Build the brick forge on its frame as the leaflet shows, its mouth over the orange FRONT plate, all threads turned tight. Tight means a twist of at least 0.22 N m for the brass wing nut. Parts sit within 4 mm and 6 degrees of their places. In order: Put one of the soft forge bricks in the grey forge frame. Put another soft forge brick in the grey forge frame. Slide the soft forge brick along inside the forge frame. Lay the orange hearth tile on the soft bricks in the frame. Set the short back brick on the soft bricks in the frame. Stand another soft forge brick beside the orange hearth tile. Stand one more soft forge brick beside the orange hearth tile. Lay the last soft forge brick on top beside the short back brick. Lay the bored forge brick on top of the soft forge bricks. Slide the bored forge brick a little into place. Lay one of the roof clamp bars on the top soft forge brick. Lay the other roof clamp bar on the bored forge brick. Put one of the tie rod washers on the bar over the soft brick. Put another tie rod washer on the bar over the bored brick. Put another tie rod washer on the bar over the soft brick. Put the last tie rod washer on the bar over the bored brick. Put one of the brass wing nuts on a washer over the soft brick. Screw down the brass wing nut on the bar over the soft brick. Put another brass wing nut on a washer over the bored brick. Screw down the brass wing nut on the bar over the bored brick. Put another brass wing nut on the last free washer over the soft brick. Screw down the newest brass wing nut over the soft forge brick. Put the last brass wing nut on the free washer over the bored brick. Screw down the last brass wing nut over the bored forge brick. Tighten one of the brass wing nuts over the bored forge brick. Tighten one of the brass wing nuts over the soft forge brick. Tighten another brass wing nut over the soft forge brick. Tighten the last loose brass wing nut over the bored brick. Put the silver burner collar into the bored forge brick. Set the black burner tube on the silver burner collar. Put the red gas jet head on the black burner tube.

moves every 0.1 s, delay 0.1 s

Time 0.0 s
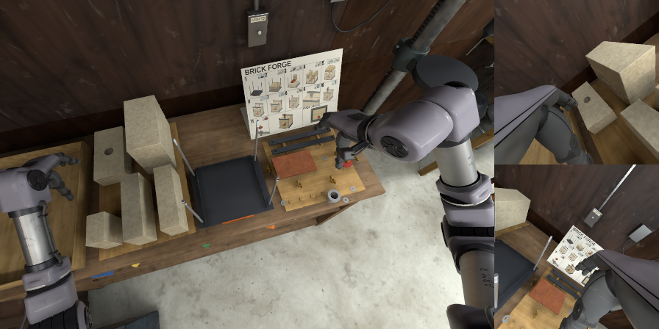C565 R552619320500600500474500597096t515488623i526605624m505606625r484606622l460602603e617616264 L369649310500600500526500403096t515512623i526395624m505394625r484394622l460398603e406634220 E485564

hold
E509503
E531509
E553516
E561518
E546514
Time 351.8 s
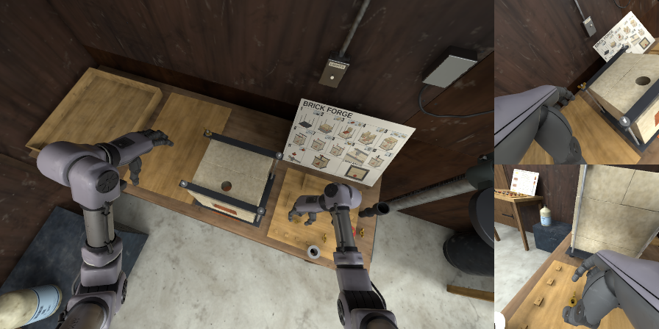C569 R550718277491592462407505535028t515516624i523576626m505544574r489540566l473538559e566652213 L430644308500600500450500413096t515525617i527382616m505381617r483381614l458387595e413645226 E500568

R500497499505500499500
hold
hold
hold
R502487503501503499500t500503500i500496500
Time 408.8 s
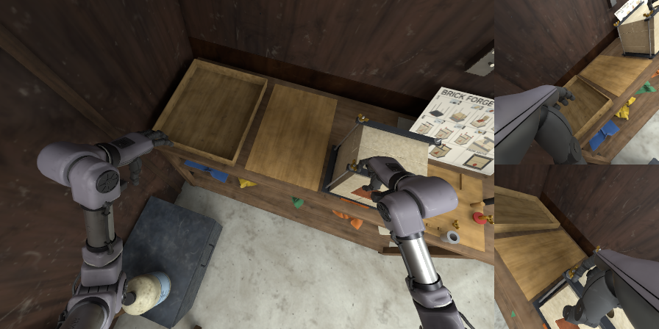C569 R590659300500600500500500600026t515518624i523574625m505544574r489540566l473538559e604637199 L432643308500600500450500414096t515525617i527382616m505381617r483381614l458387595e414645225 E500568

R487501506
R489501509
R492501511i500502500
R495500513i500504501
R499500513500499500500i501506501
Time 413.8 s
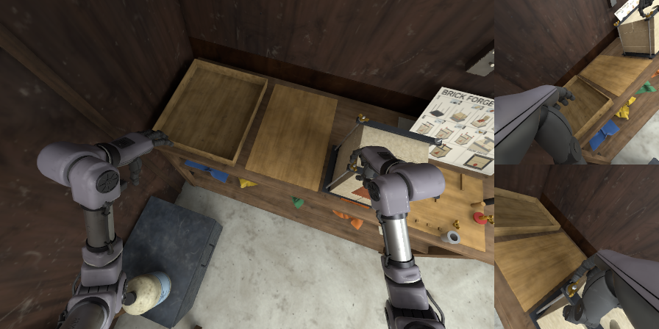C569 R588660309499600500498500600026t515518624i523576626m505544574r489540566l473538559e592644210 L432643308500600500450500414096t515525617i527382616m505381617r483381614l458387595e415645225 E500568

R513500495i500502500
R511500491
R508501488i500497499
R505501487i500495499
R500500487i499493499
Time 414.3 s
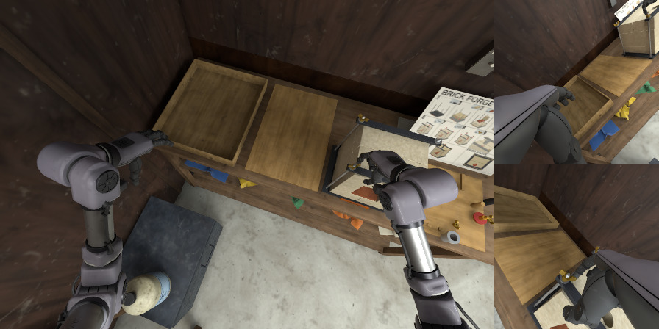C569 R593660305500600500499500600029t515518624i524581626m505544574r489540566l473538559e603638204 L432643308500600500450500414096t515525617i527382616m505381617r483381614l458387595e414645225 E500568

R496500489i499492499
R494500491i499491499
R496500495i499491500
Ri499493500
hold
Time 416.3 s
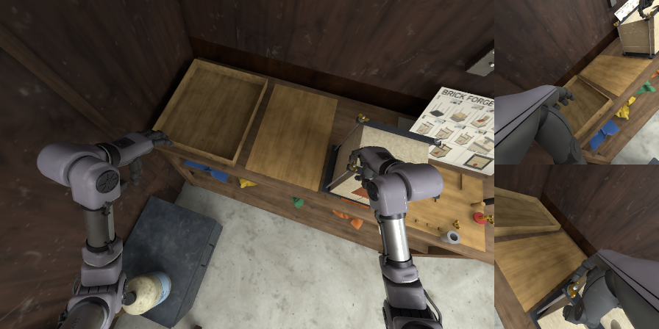C569 R588661309500600500499500600027t515518624i523577626m505544574r489540566l473538559e591645210 L432643308500600500450500414096t515525617i527382616m505381617r483381614l458387595e415645225 E500568

R512500496
R512500494i500499500
R510500491i500498500
R506500489i500496500
R503501488i500495500
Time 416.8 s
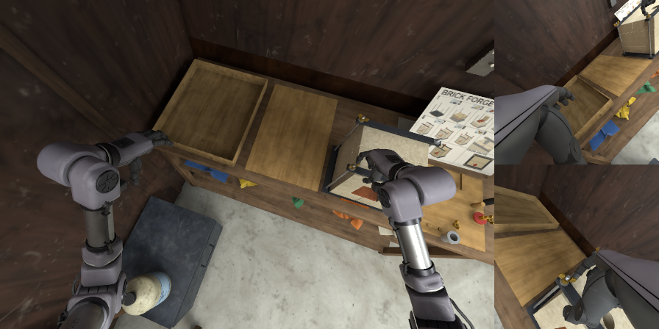C569 R593661306500600500499500600029t515518624i523580626m505544574r489540566l473538559e602639206 L432643308500600500450500414096t515525617i527382616m505381617r483381614l458387595e414645225 E500568

R501501489i499493500
R500501492i499492500
Ri499491499
Ri499491499
Ri499491499
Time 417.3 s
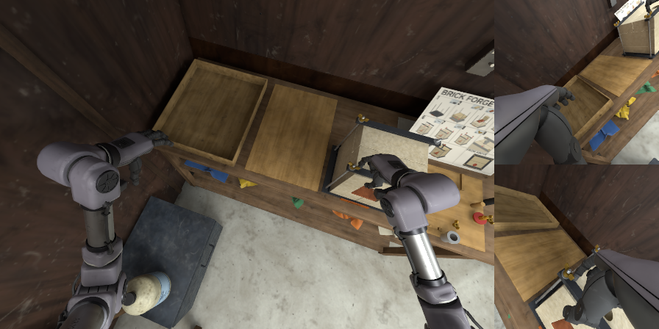C569 R593661303500600500499500600028t515518624i523578626m505544574r489540566l473538559e606636201 L432643308500600500450500414096t515525617i527382616m505381617r483381614l458387595e414645225 E500568

Ri499491499
R499500498
Ri499492499
hold
hold
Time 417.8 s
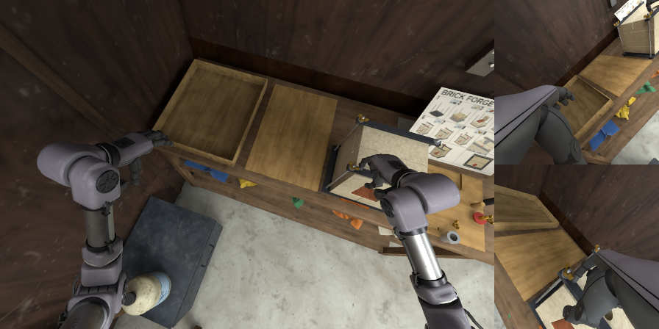C569 R594661303500600500499500600025t515518624i523573626m505544574r489540566l473538559e606636201 L432643308500600500450500414096t515525617i527382616m505381617r483381614l458387595e415645225 E500568

Ri500497499
R499494499
R499481499i500501500
R499472500t500503500i500498501
R500472500t500505500i500498501
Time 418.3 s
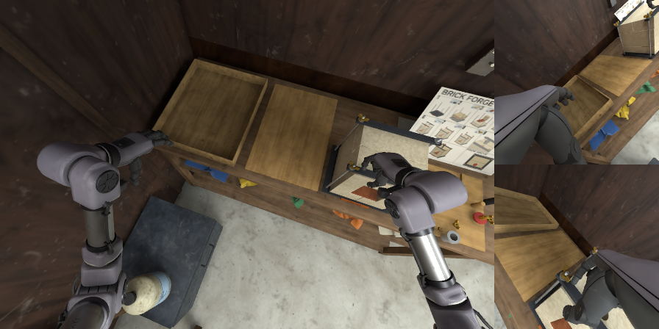C569 R593655302500600500499500600023t515518624i522569625m505544574r489540566l473538559e609633201 L432643308500600500450500414096t515525617i527382616m505381617r483381614l458387595e415645225 E500568

R500479500t500506500i500498500
R500490500t500501500i500499500
Rt500505499i499495499m500500499r500500499l500500499
Rt500501500i500501500m500500501r500500501l500499500
Rt500502500i500499500m500500501r500501500
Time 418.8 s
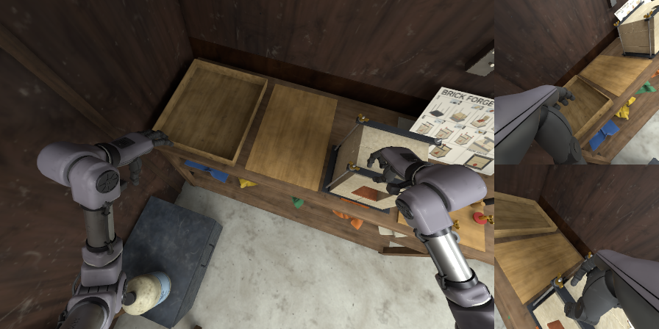C569 R593648302500600500499500600015t515524624i522565625m505544574r489540566l473538559e616627204 L432643308500600500450500414096t515525617i527382616m505381617r483381614l458387595e415645225 E500568

Ri500503500m500500501r500500501l500500501 B499499500
B497494501
B494487503
B491480504
Rr500500499 B488473506
B484466507
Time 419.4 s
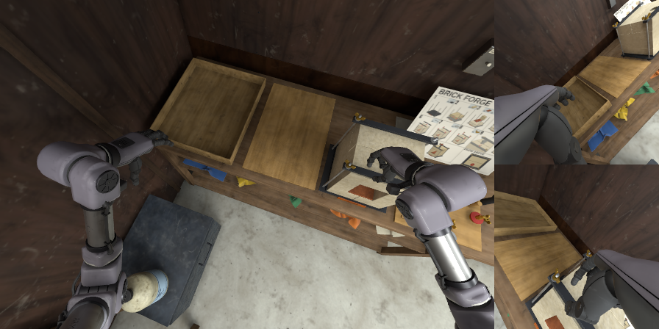C569 R594648302500600500499500600015t515525624i522567625m505544575r489540567l473538560e616627204 L433643309500600500449500414096t515525617i527382616m505381617r483381614l458387595e415645226 E500568

B481461508
B479455509
B477451510
B475447511
B474442512
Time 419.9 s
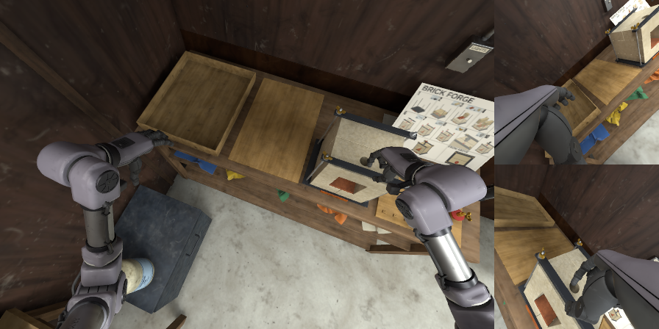C569 R596649300500600500498500600015t515525624i522567625m505544575r489540566l473538560e619628201 L434643305500600500450500413096t515525617i527382616m505381617r483381614l458387595e417645222 E500568

B472438513
B472438513
B471437513
B470436514
B471438513
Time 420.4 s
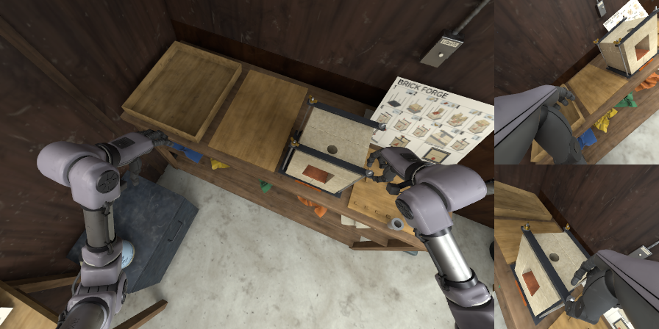C569 R597646300500600500500500600015t515525624i522567625m505544575r489540566l473538560e619625201 L436641307500600500449500414096t515525617i527382616m505381617r483381614l458387595e418643224 E500568

B472439513
B473441512
B474442512
B476447511
B478452510
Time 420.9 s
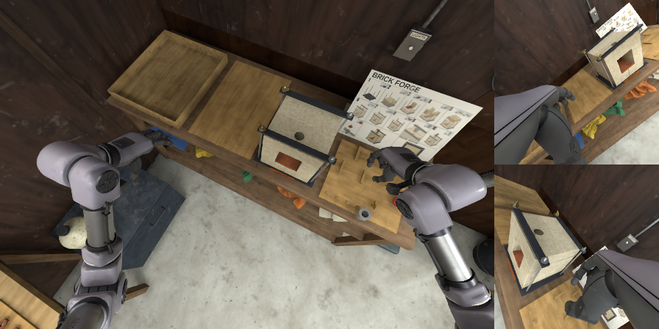C568 R594648305500600500499500600015t515525624i522567625m505544575r489540566l473538560e617627206 L433643310500600500449500414096t515525617i527382616m505381617r483381614l458387595e415644228 E500568

B479457509
B481461509
B485467507
B488474505
B491481504
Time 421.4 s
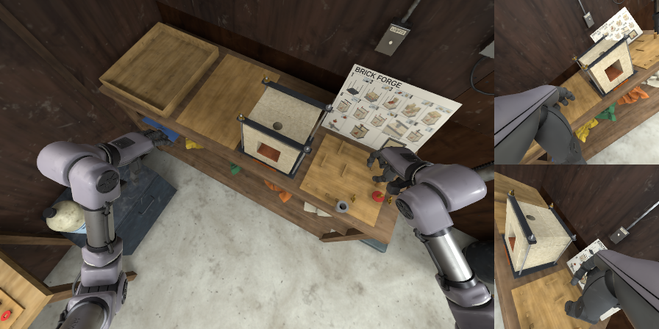C569 R597645303500600500498500600015t515525624i522567625m505544575r489540566l473538560e621624204 L436640307500600500450500413096t515525617i527382616m505381617r483381614l458387595e419642225 E500568

B494488503
hold
hold
hold
hold
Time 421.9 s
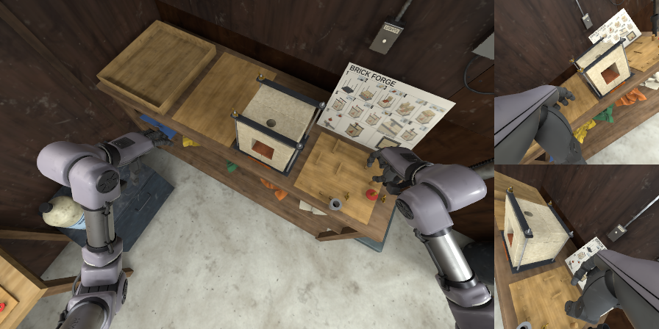C568 R595644302500600500498500600015t515525624i522567625m505544575r489540566l473538560e619623204 L434639307500600500450500414096t515525617i527382616m505381617r483381614l458387595e417641224 E500568

hold
hold
R504514500500495500500
R509529500501491500500
R513540500501487500500
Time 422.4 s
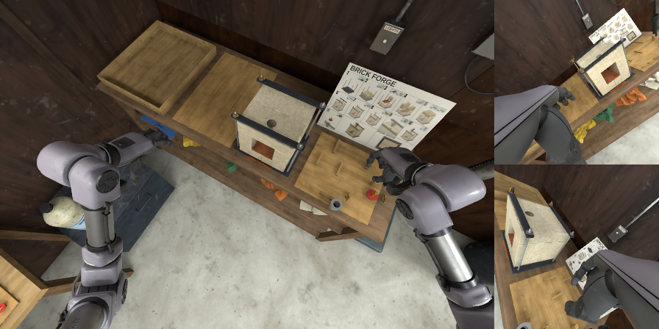C568 R596647302500600500495500600015t515525624i522567625m505544575r489540566l473538560e619623202 L434639307500600500450500414096t515525617i527382616m505381617r483381614l458387595e417641224 E500568

R515546501501485500500
R516550500501484501500
R516549500501484501500
R516549501501484500500
R515549501502484500500
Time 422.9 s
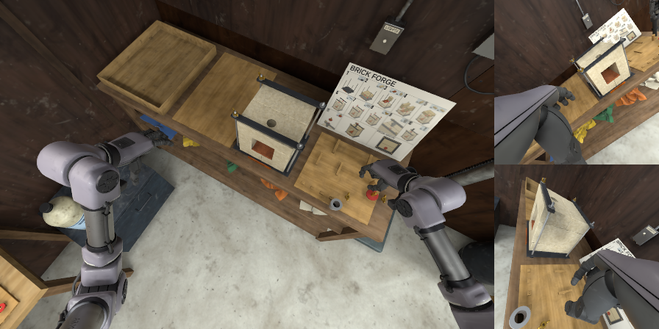C568 R604672302499600501468499595015t515525624i522567625m505544575r489540566l473538560e619623198 L434639307500600500450500414096t515525617i527382616m505381617r483381614l458387595e417641224 E500568

R516549500501484500500
R516548500501485500500
R513548501501487500500
R509548500501490500500
R504539500
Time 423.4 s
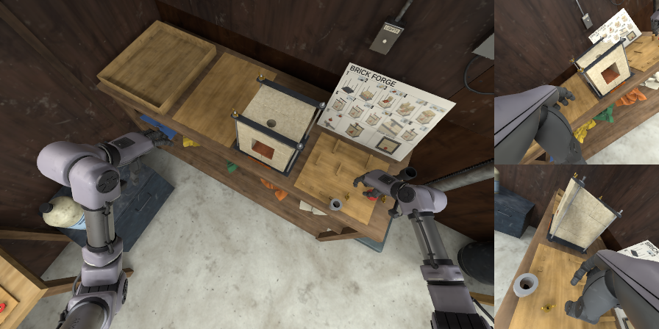C568 R612699303497600502443496582015t515525624i522567625m505544575r489540566l473538560e611630208 L434639307500600500450500414096t515525617i527382616m505381617r483381614l458387595e417641224 E500568

R502531500500498499500
R500518500
R500508500
R501503499
hold
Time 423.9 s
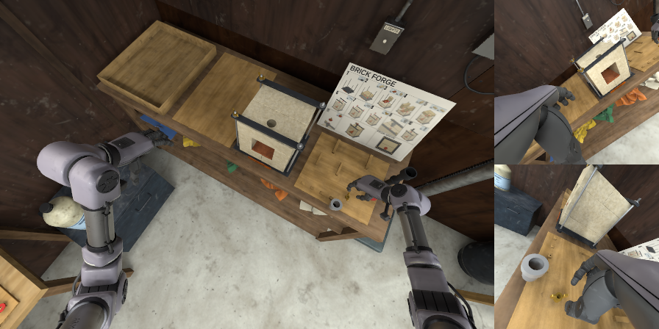C568 R613713303497600503439496579015t515525624i522567625m505544575r489540566l473538560e604634215 L434639307500600500450500414096t515525617i527382616m505381617r483381614l458387595e417641224 E500568

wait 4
R499500500
hold
hold
hold
R496510498
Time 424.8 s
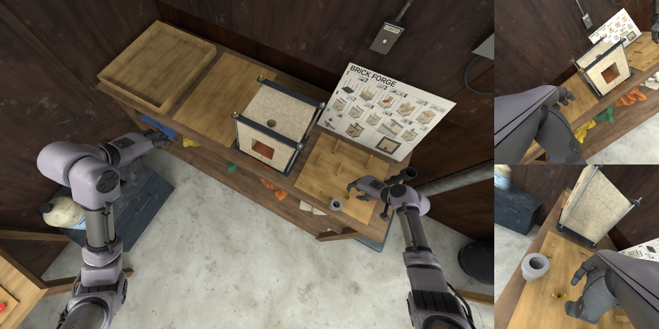C568 R613714303498600503439496579015t515525624i522567625m505544575r489540566l473538560e604634215 L434639307500600500450500414096t515525617i527382616m505381617r483381614l458387595e417641224 E500568

R493521496
R493524496
R497519499
R499511500
hold
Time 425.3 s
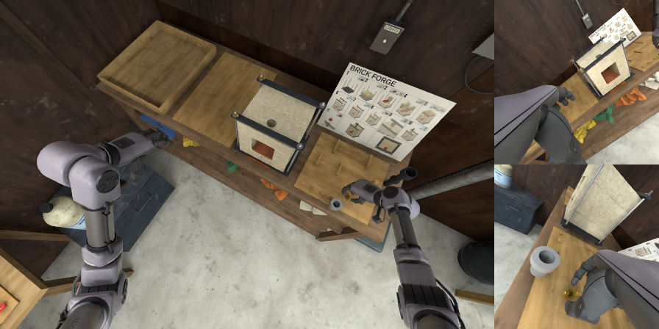C568 R611723301498600503439496579015t515525624i522567625m505544575r489540566l473538560e600636218 L434639307500600500450500414096t515525617i527382616m505381617r483381614l458387595e417641224 E500568

hold
Rt500501500
Rt500505500i500497500
hold
Ri500497500
Rt500505500i500497501
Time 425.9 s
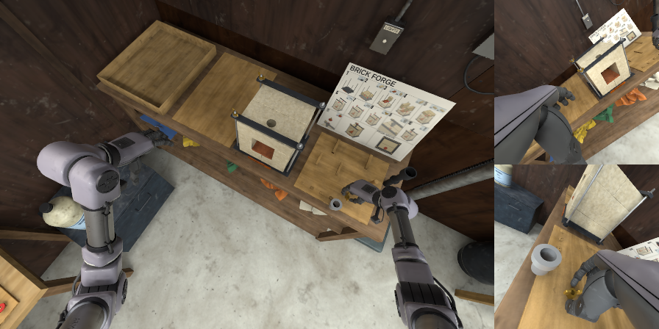C568 R611723301498600503439497579011t515528624i522565625m505544575r489540566l473538560e599637219 L434639307500600500450500414096t515525617i527382616m505381617r483381614l458387595e417641224 E500568

Rt500505500i500497501
Ri500496500
Rt500506500i500493500
Rt500506500
Rt500504500i500498500
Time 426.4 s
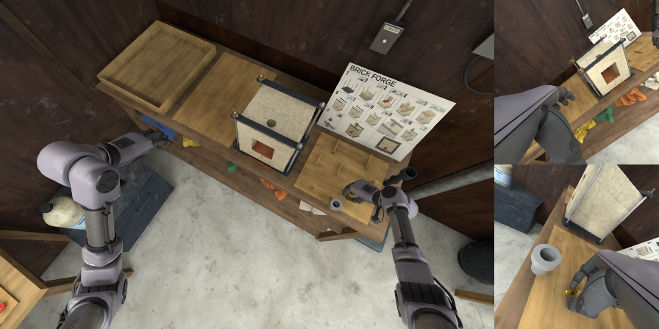C568 R611723302498600503439497579005t515531625i522560626m505544575r489540566l473538560e599637219 L434639307500600500450500414096t515525617i527382616m505381617r483381614l458387595e417641224 E500568

Rt500506498i499495498m500500499l500500499
Rt500510496i499491496m500500497r500500498l500500497
Rt501514495i499488495r500500497
Rm500500497
Ri499488496m500500497r500500497l500500498
